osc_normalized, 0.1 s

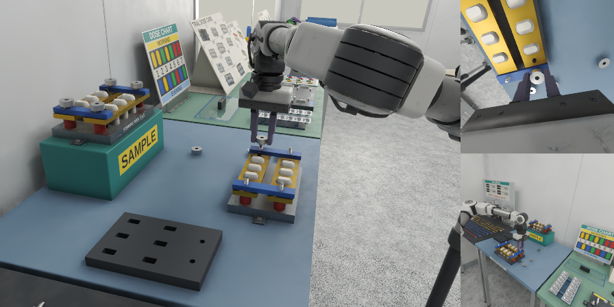R 639 -109 90, 0 1 -100, 99 -12 0, 27. Base. Camera 596 683 429, 13 -89 -44, -99 -16 4

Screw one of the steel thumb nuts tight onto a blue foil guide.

[0.000, 0.000, -0.018, 0.000, 0.000, 0.000, 1.00, 0.000, 0.000, 0.000]
